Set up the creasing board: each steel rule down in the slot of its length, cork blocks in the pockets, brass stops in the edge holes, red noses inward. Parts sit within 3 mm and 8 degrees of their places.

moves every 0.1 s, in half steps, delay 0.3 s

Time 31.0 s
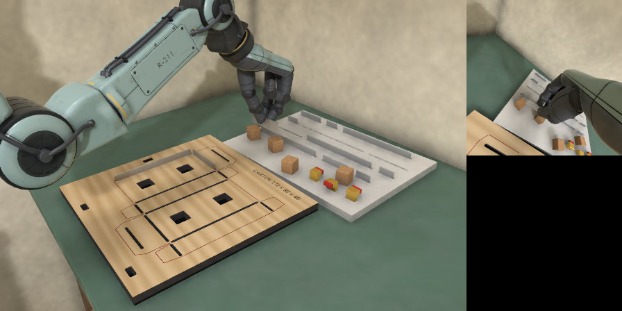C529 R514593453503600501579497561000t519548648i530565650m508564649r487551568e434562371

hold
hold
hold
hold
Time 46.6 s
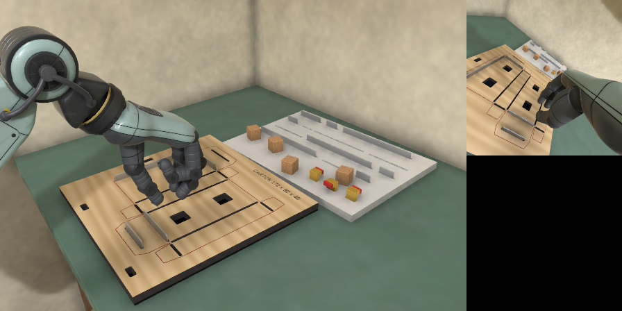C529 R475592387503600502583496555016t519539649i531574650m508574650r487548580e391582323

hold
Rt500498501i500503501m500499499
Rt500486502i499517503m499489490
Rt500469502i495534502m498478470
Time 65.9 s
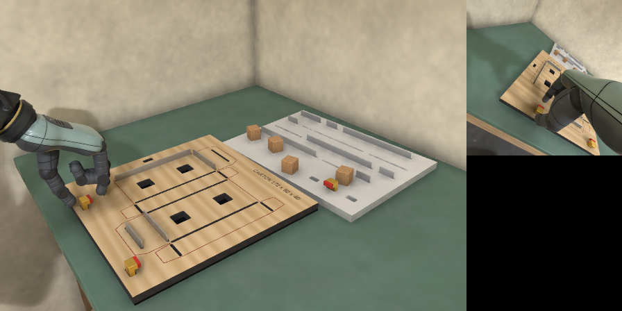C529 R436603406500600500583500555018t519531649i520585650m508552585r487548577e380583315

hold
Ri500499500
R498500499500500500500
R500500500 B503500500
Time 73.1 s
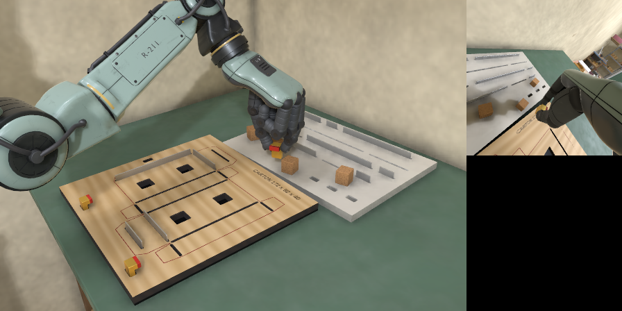C529 R517592421501600500590499456004t519540649i521572650m509554576r487550568e434562372

R423500528500464500500
R423500528500464500500
R423502528501464503500
R424500531501464503500
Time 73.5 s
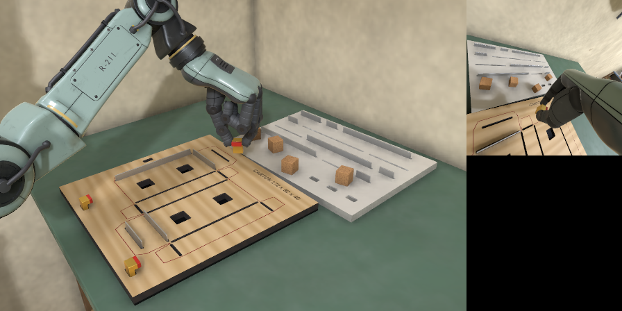C529 R500592428500600500599500483004t519540649i521572650m509554576r487552567e423569367

R424500531502464501500
R425500529500462500500
R423502528499462502500
R423502528501464503500
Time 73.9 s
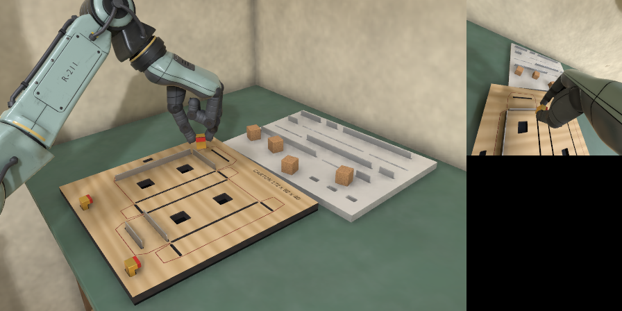C529 R483592434501600500599499511004t519540649i521572650m509554576r487552567e414574362

R428506529502464501500
R434522526502464501500
R444536523501468503500
R468542512501480503500
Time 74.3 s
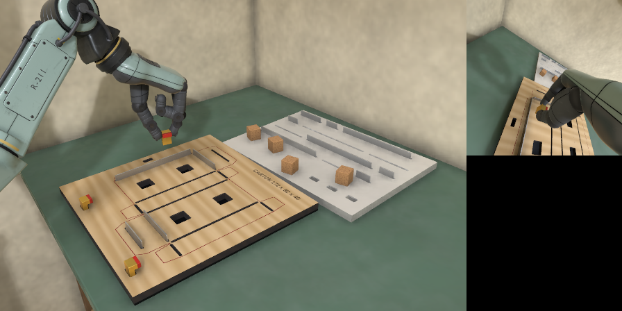C529 R465592440501600500592500539004t519540649i521572650m509554576r487552567e407577358

R491540503
R500524500
R503506499
hold
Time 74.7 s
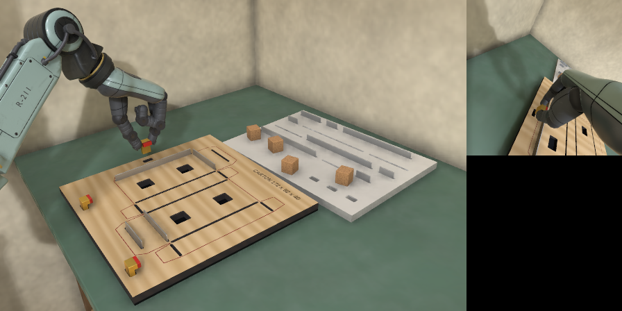C529 R456600444500600500583500556004t519540649i521572650m509554576r487552567e403579353

hold
R501504498
R501508498
R501510498
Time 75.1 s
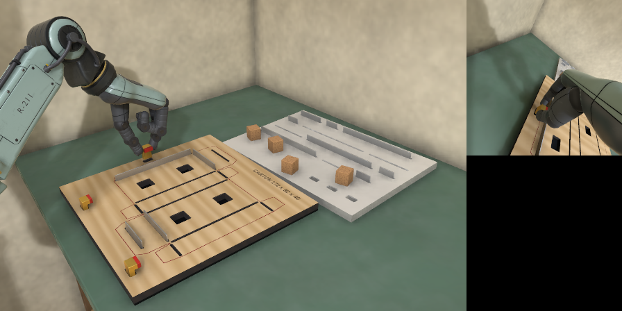C529 R456602444500600500583500556004t519540649i521572650m509554576r487552567e402579351

R501508498
R500508500
R500508500
hold
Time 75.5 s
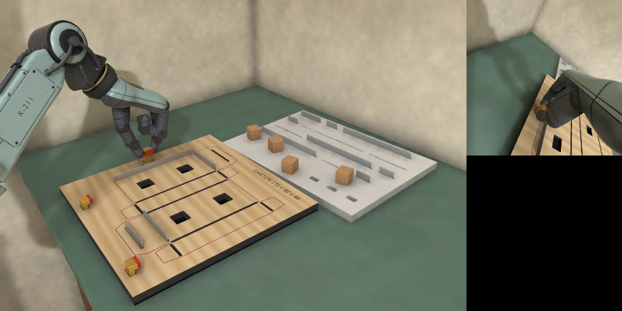C529 R456604444500600500583500556004t519540649i521572650m509554576r487552567e402579351

hold
hold
R500504500t501506499i501494499
R500508500t499500500i500499500
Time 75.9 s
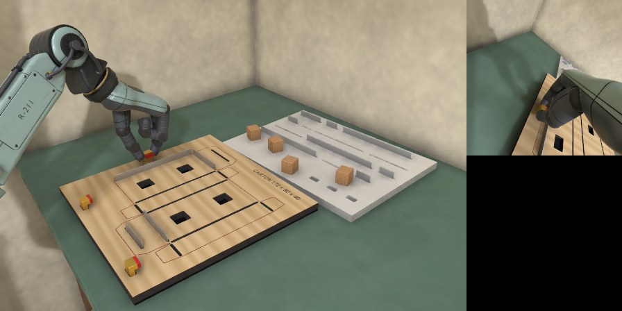C529 R456605444500600500583500556004t519540649i521572650m509554576r487552567e402580350

R500508500t500499500i500501500
R500504500
Rt501499500i500501500
R500502500i500501500
Rt500495500i499505500m500500501r500500501
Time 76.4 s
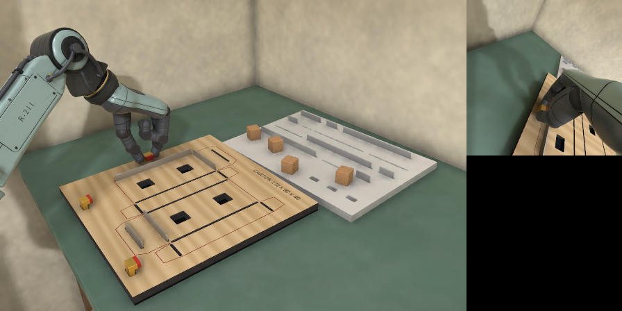C529 R456606444500600500583500556006t519538649i521573650m509554576r487552567e402580350

Rt500493499i499508499m500501504r500498505
Ri499509500m500500506r500498506
R500490500t500499500i499505500r500499506
R500470500t500499500i499506500m499498508r500499506
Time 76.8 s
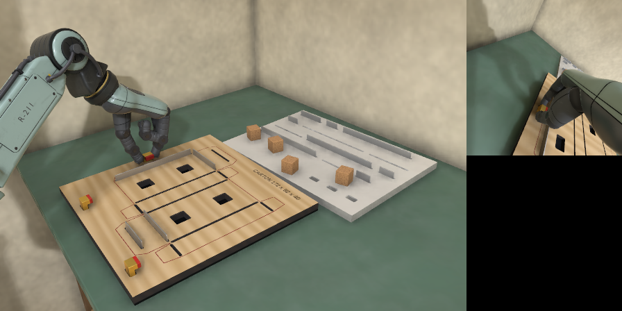C529 R456606444500600500583500556010t519536649i521575650m509554577r487552567e402580350

R517456507500502500500t500498501i499503500r500499505
R548456518500508500500t500497500i500501500r500498505
R578468528500512500500m500500503
R595482535498514499500
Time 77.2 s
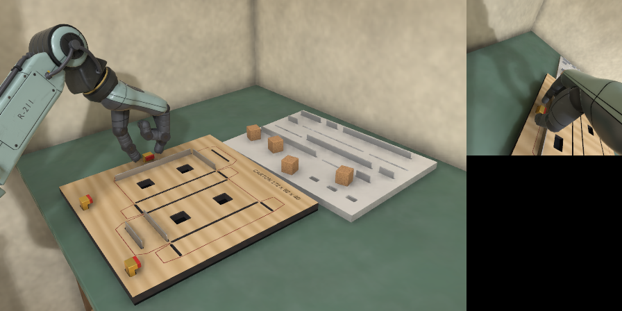C529 R456603444500600500583500556017t519532648i520582650m508553583r487550574e402579350

R601494536498514499500
R604498536500516500500
R604498536501516498500
R602498538502514497500
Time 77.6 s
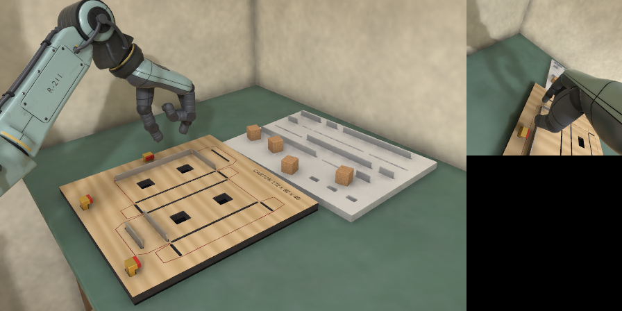C529 R471596450500600500587500549020t519529648i520584650m508552589r487548579e410575362

R600500538501514498500
R593502534501514498500
R574508526502512497500
R545516516
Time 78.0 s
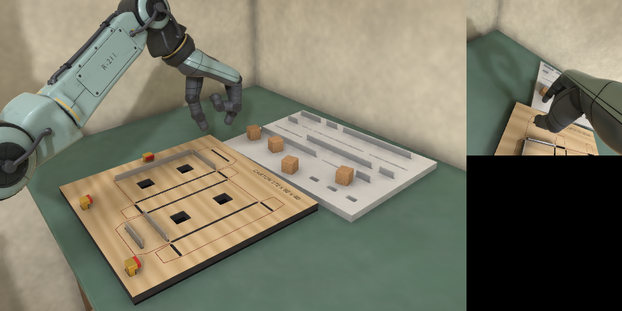C529 R494596458499600499592501539020t519529648i520584650m508552589r487548579e423566374

R520516509502504497500
hold
R500502500501500498500
hold
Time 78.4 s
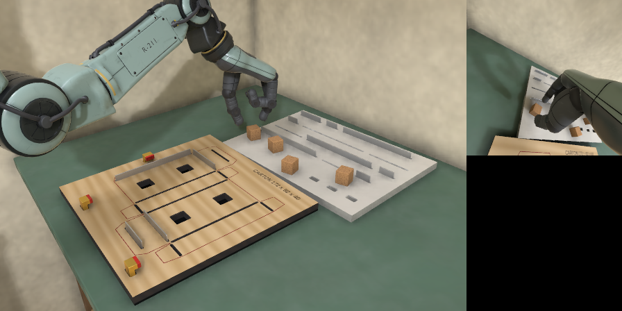C529 R510598464499600499595501531020t519529648i520584650m508552589r487548579e433556382

R500500500
R499510502500498500500t500503500i500497500
R498528503500492500500t500505500i500496500
R497530501500492500500i500496500
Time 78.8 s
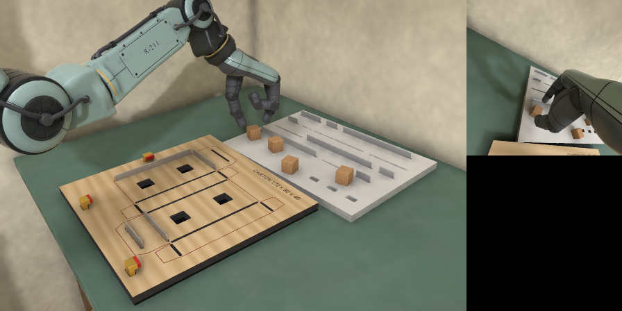C529 R511599464500600500595500530020t519529648i520584650m508552589r487548579e433556383

R500514500t500504500i500496500
Rt500503500i500496500
Rt500503500i500496500
Rt500503500i501495500
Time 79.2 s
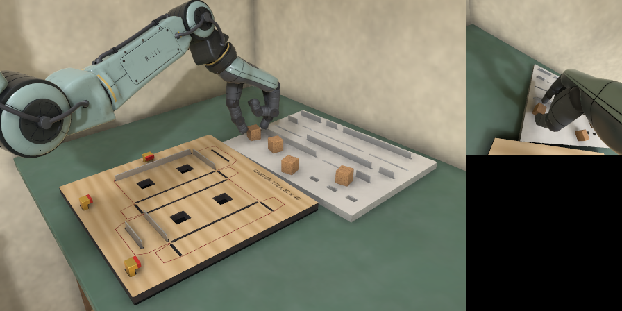C529 R511603465500600500594500534014t519533648i520581650m508552589r487548579e433557382

Rt500504500i501495500
Rt500502499i500497499
Rt501506498i501495498m500500497r500501497
Rt501507498i501494498m500500496r500500496
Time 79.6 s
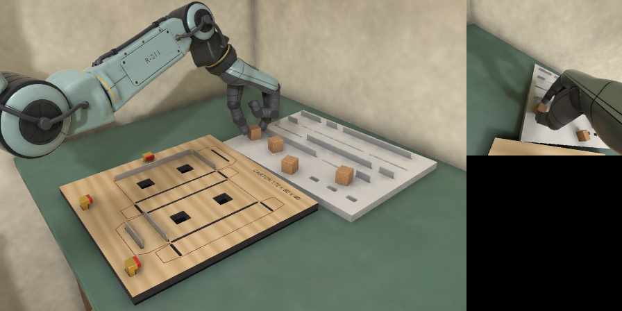C529 R511604465500600500594500534010t519536649i521577650m508552589r487548579e433557382

Rt501508498i501493498
Rm500500496r500500497
R500490500t501510498i501490498m500500496r500500497
R500472500i501490497m500500496r500500497
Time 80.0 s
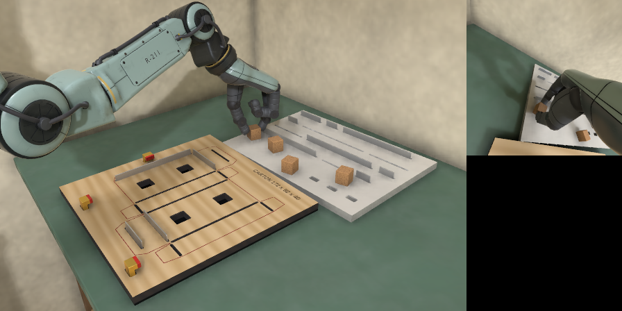C529 R511604465500600500594500534008t520537648i521576650m508552587r487549577e433557382

R491456492500498500500m500500496r500501497
R476448479500494500500t501511497i502489497m500500496r500501497
R457458464500490500500
R439476447499488502500m500500497r500501497
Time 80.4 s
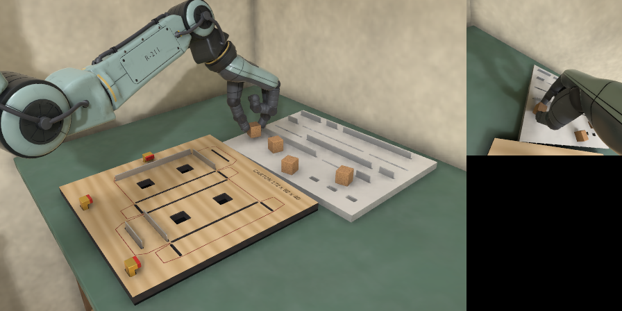C529 R510600465500600500594500535008t520537648i521575650m508552582r487549573e432557381

R427492436499488502500
R424498434499486502500m500501498
R422502433499484502500r500502498
R422506433499486502500
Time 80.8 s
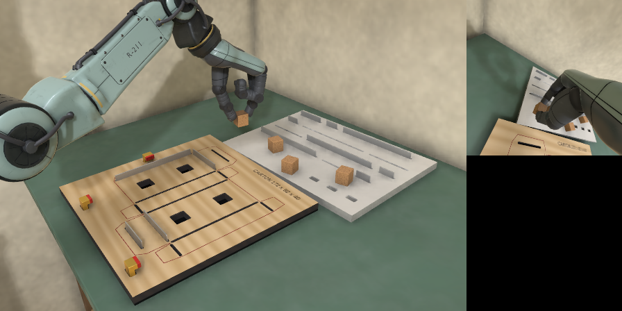C529 R502592457501600501591499540008t520537648i521575650m508553578r487550570e427564375

R429514438496486502500
R439530447496486502500
R457542464499490502500
R480544484
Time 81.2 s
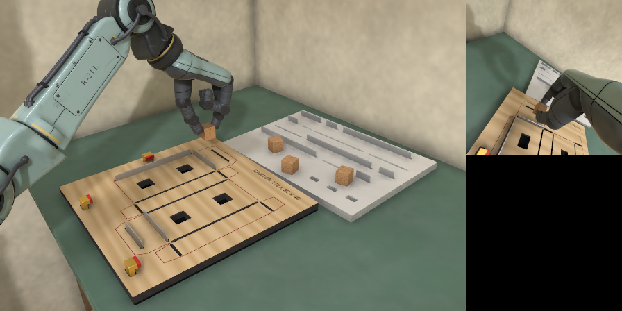C529 R485592442501600501587498550008t520537648i521575650m508554576r487552567e416574360

R495532497
R500516500499500502500
hold
R500500500
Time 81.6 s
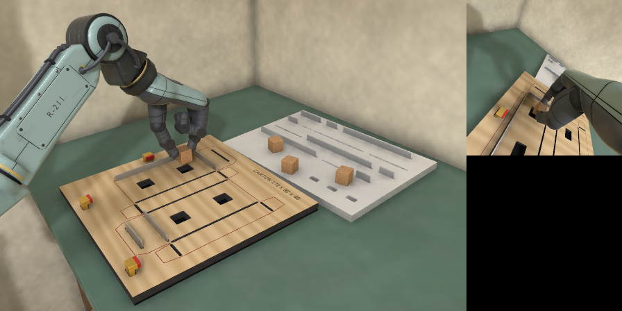C529 R476600434501600500583499556008t520537648i521575650m508554576r487552567e408579349

hold
R500502500
R499506502
R499508502
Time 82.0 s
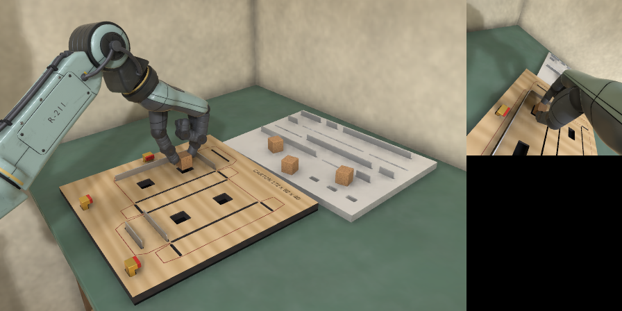C529 R476602434500600500583500556008t520537648i521575650m508554576r487552567e407579349

R500506500
R500506500
R500508500
R500508500
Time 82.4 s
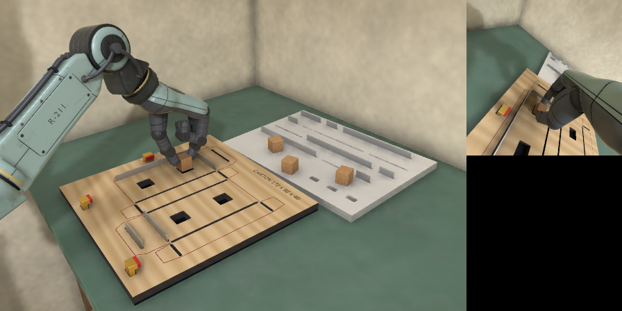C529 R475603434500600500583500556008t520537648i521575650m508554576r487552567e407579349

hold
hold
Rt502511497i501490497
hold
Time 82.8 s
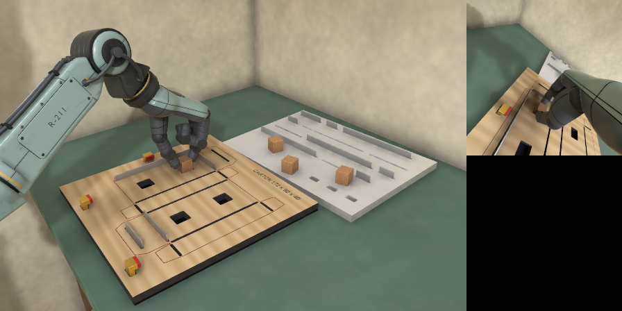C529 R476604434500600500583500556008t520537648i521575650m508554576r487552567e407579348

R500502500t501506499i500494499
R500506500t500501500i500499500
R500508500t500499500i501500500
R500506500i501500500
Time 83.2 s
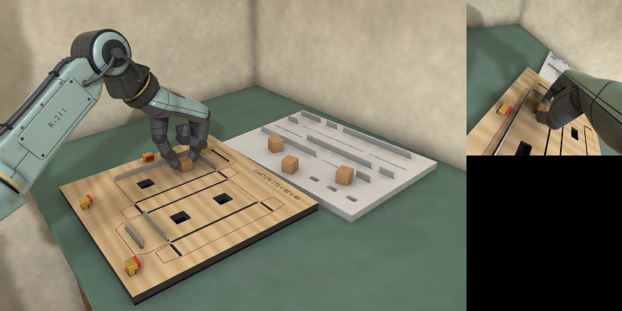C529 R476605434500600500583500556008t520537648i521575650m508554576r487552567e407579348

R500504500t500499500i500501500
Rt500499500
Rt500496500i499505500
Rt500493499i499507499m500501504r500498505
